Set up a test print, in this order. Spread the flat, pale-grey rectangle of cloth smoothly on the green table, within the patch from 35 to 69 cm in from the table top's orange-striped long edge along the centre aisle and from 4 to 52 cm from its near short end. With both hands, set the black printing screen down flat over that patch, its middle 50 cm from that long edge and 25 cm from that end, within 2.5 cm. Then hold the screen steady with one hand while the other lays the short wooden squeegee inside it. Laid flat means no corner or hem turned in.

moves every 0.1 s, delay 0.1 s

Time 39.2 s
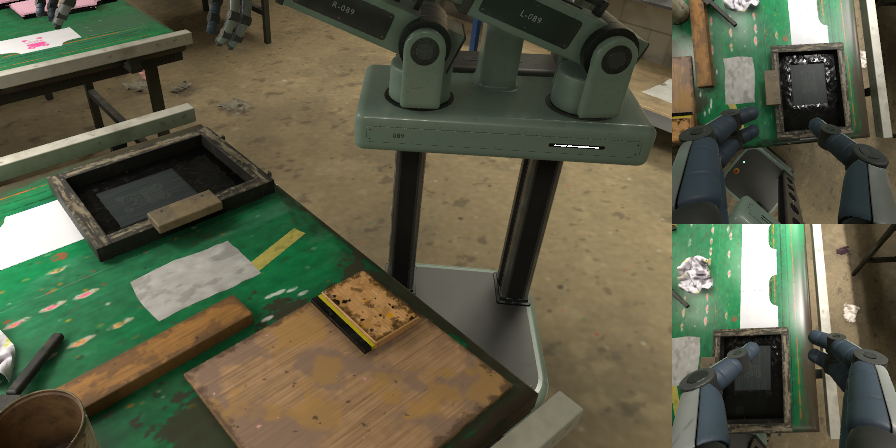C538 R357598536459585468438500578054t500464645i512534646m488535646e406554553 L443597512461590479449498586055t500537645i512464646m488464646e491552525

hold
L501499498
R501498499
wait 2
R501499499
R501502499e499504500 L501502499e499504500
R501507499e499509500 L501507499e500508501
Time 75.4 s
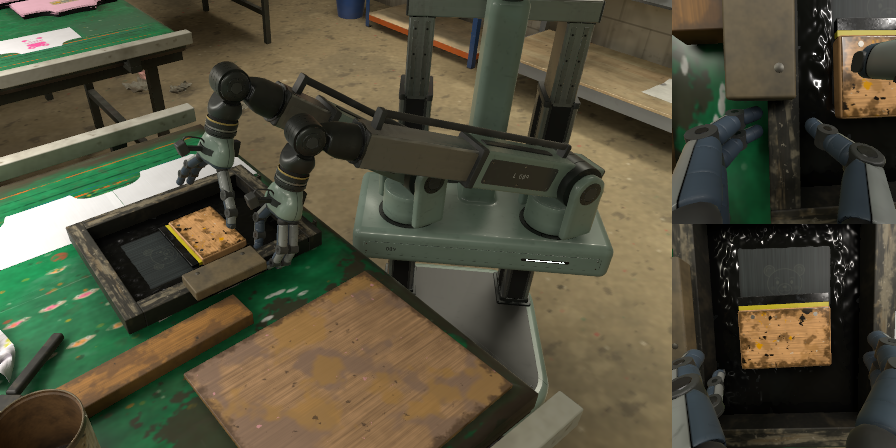C538 R435667481472594479438499578126t500407634i512591635m488592635e471623503 L464683459468593483445496583047t500532645i512468647m488468646e506634479

R515467508497500505500 L503465500
R512477506 L505459501
R507486503499500502500 L510453503
L514451505
L517453506
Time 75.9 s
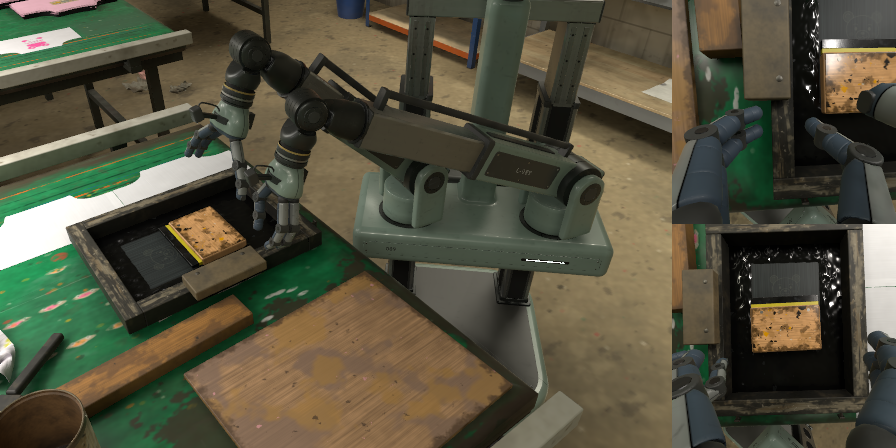C538 R439656483467591476438498578126t500407634i512591635m488592635e476617506 L465671460468593483445496583047t500532646i512468647m488468646e506624479

L518458507
L515467506
L512476504
L507486502
L504493500
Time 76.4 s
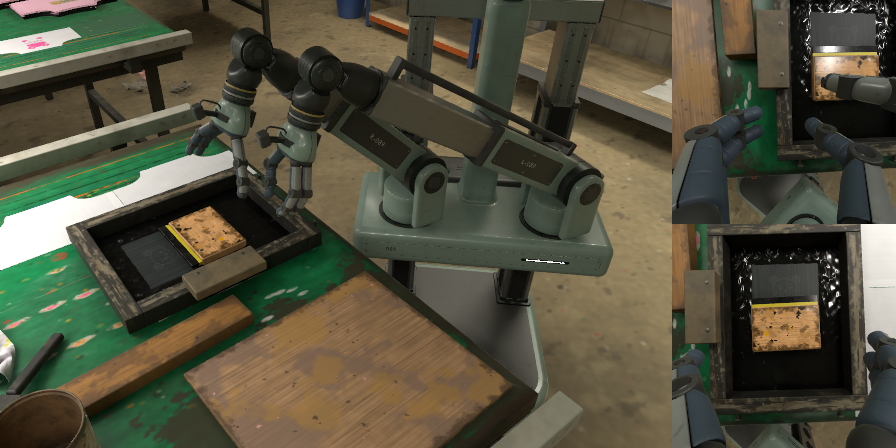C538 R439655483467591476438498578126t500407634i512591635m488592635e476616506 L471655462468593483445496583047t500532646i512468647m488468646e511611481

hold
hold
hold
L501499500
hold
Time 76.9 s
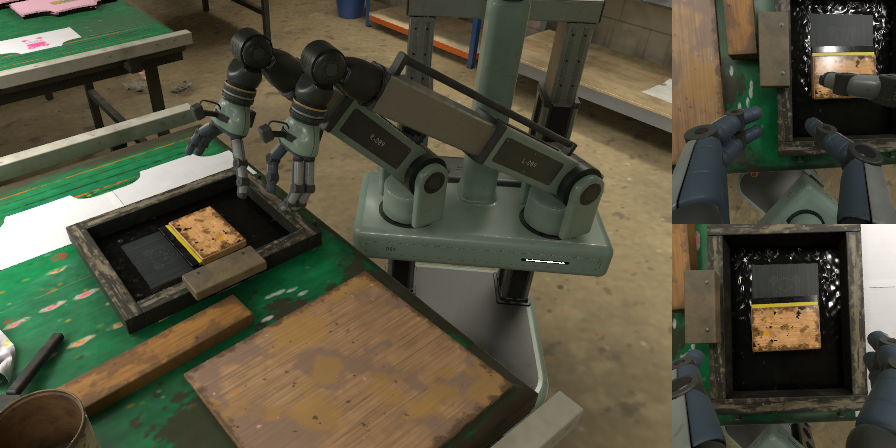C538 R439655483467591476438498578126t500407634i512591635m488592635e476616506 L472653463468593483445496583047t500532646i512468647m488468646e512609481

hold
hold
hold
hold
hold
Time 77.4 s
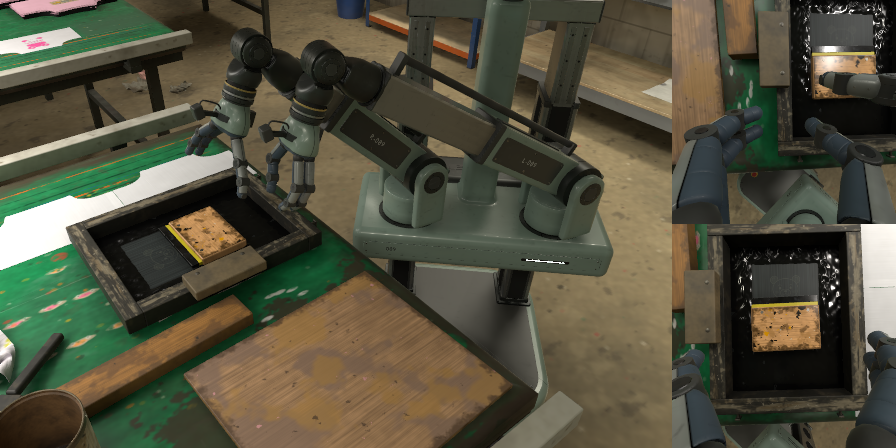C538 R439655483467591476438498578126t500407634i512591635m488592635e476616506 L472653463468593483445496583047t500532646i512468647m488468646e512609481

done
